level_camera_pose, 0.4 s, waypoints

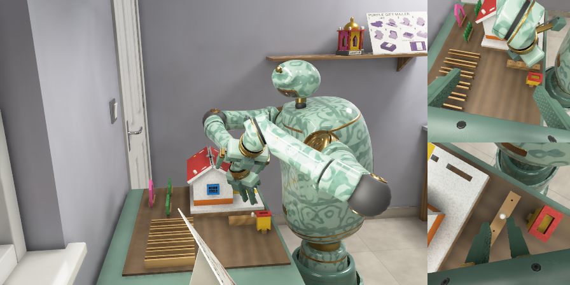R 107 573 1256, 24 93 29, 73 2 -68, 24. L 60 386 1076, -23 69 69, 97 20 12, 110. Base. Camera 1479, -1 28 96, 100 3 0
R527643564524593529573502432024 L515597519477569569597520512110 B500500500

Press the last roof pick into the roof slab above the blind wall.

R528650565525592529575500434024 L515596519477569569597520512110
